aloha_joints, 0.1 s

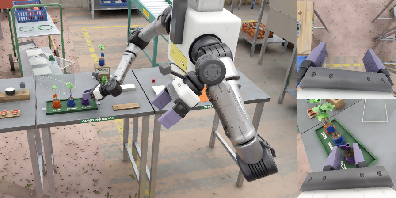R joints 21 58 -74 98 -33 -67 -60, 444 -433 74, 81 -43 -40, -46 -89 1, 33. L joints -11 56 63 140 -99 106 13, 301 482 528, 70 -1 -71, -9 -99 -7, 94. Torso joints 501. Camera 547 1211 1020, -23 -83 -51, -97 24 5
[-0.186, 0.986, 1.098, 2.448, -1.728, 1.843, 0.234, 1.00, 0.367, 1.016, -1.296, 1.709, -0.571, -1.170, -1.040, 0.35, 0.501]

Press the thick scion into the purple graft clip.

[-0.186, 0.986, 1.098, 2.448, -1.728, 1.843, 0.234, 1.00, 0.367, 1.016, -1.296, 1.709, -0.571, -1.170, -1.040, 0.35, 0.501]
